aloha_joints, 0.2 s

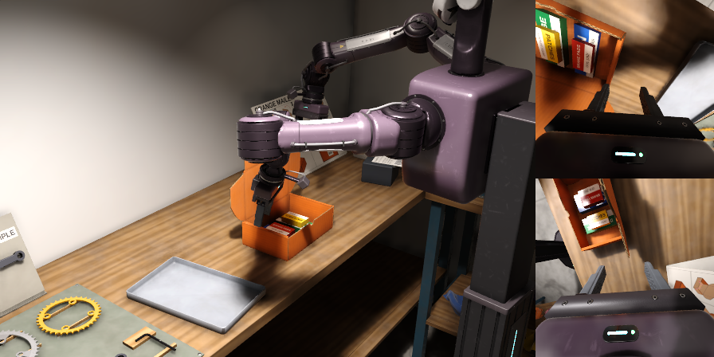R joints 113 14 -129 67 -54 42 -117, 607 -85 1084, -4 23 -97, 100 -5 -5, 70. L joints 93 60 -106 115 -69 -16 -12, 466 247 988, 24 1 -97, -40 91 -8, 54. Torso joints 829. Base. Camera -602 1311 1770, 64 -65 -41, -71 -70 1
[1.622, 1.039, -1.853, 2.012, -1.212, -0.282, -0.217, 0.49, 1.972, 0.244, -2.260, 1.176, -0.950, 0.741, -2.041, 0.64, 0.829, 0.000, 0.000, 0.000]

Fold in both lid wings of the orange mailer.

[1.640, 1.165, -1.815, 1.936, -1.207, -0.101, -0.226, 0.49, 1.972, 0.202, -2.271, 1.116, -0.957, 0.791, -2.213, 0.64, 0.829, 0.000, 0.000, 0.000]
